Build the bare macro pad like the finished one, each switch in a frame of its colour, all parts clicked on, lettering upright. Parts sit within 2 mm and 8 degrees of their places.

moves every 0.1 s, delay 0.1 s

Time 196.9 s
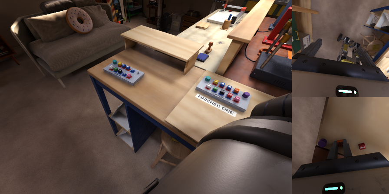C549 R665607316500600500400500503017e619548260 L397534234500600500563500578110e389512170 E466549

R500491500
R498482501500499500500
R491479504500492500500
R482480506500484501500e501495494
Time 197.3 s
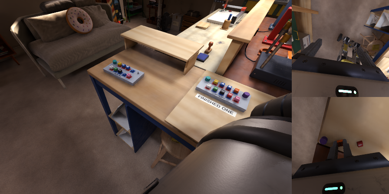C549 R664602316500600500400500501017e620546259 L397534234500600500563500578110e389512170 E466549

R470482511500476501500e500499493
R460485516500472500500e500499494
R454489518500470500500e500498496
R453492518500469501500e500499500
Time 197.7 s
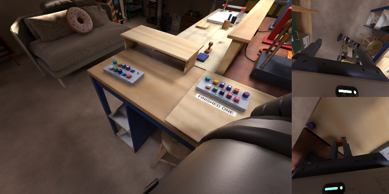C549 R650595322500600500406500465017e620545256 L397534234500600500563500578110e389512170 E466549

R453495518500469501500e500500503
R452497518500469501500e501499508
R452498518500469500500e501498511
R453499519500470500500e501498515
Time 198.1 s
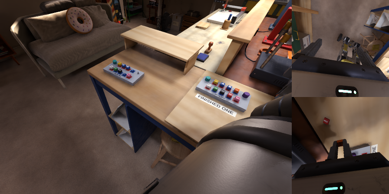C549 R630592329500600500432500426017e620544257 L397534234500600500563500578110e389512170 E466549

R453500519500470501500e500499519
R453501518500469501500
R453500518500469500500
R453500518500470500500
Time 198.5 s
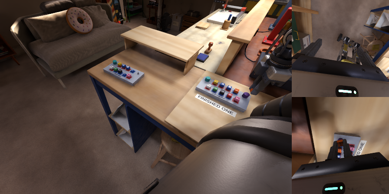C549 R609593337500600500473500404017e620543265 L397534234500600500563500578110e389512170 E466549

R452500519500470501500e497496530
R452500518500469501500e495496532
R453499518500469501500e493491535
R453499518500470500500e490488538
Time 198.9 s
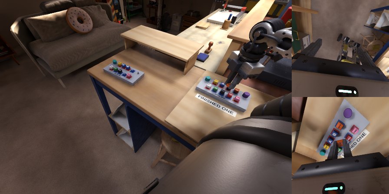C549 R588592345500600500519500402017e619540278 L397534234500600500563500578110e389512170 E466549

R453500518500470500500e488490537
R452500519501469501500
R453500519500469501500
R453500518500470500500
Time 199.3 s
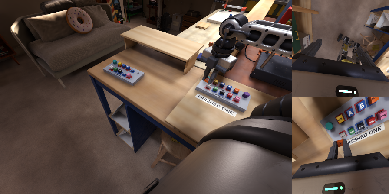C549 R568593354500600500561500421017e614535295 L397534234500600500563500578110e389512170 E466549

R452500518500470501500
R453500518500470501500
R453500518501470500500
R452499518501469500500
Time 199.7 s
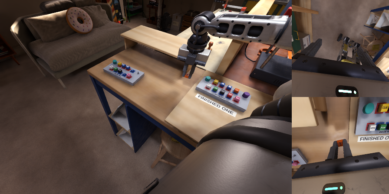C549 R547593362500600499590499456017e602529312 L397534234500600500563500578110e389512170 E466549

R453499519500469501500e463488529
R453500519500469501500
R453500518501470500500
R452500518501470500500
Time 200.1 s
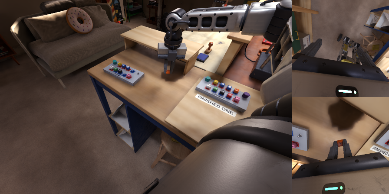C549 R527593370500600499600500501017e585525326 L397534234500600500563500578110e389512170 E466549

R453501518500469501500
R453502518500469501500
R453503518501469501500
R454504518501469500500
